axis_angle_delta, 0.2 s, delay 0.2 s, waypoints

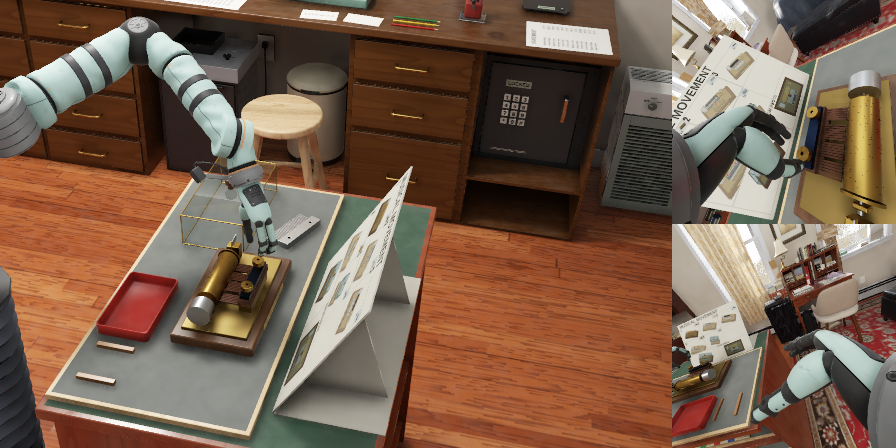R 411 -135 1013, -5 91 -41, 99 1 -11, 81, tips 13 -10 103, 18 89 104, 3 90 105. L 487 464 936, -1 0 -100, -96 29 1, 33, tips 13 -17 104, 18 -62 105, 3 -62 105. Base. Camera 1328 -485 1894, -46 67 -58, 81 59 4

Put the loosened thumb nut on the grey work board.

right position: 0.0 0.0 0.0; rotation: 0.17 0.58 0.79 0.2
left position: 0.2 0.0 0.1; rotation: 0.00 -0.02 -1.00 29.9; gripper: 3.3; thumb: 0.0 0.0 0.0; index: 0.0 0.1 0.0; middle: 0.0 0.0 0.0
base: 0.0 0.0 0.0
